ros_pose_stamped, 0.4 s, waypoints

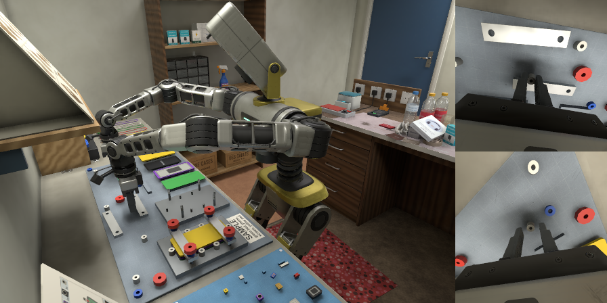R 524 -376 892, 0 0 -100, -34 -94 0, 32. L 515 -65 889, 0 0 -100, 0 -100 0, 15. Base. Camera 569 769 1425, -40 -82 -42, -89 45 -3
right_pose: {position: {x: 0.5239, y: -0.3762, z: 0.8920}, orientation: {x: 0.985, y: -0.175, z: -0.002, w: 0.001}}
right_gripper: {position: 0.0321}
left_pose: {position: {x: 0.5146, y: -0.0649, z: 0.8894}, orientation: {x: 1.000, y: 0.001, z: 0.002, w: 0.000}}
left_gripper: {position: 0.0152}
base: {forward: 0.0000, left: 0.0000, turn_left: 0.000}

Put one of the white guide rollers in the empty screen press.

right_pose: {position: {x: 0.5239, y: -0.3760, z: 0.8922}, orientation: {x: 0.985, y: -0.175, z: -0.002, w: 0.001}}
left_pose: {position: {x: 0.4428, y: -0.0194, z: 0.9118}, orientation: {x: 1.000, y: 0.001, z: 0.001, w: 0.001}}
left_gripper: {position: 0.0103}
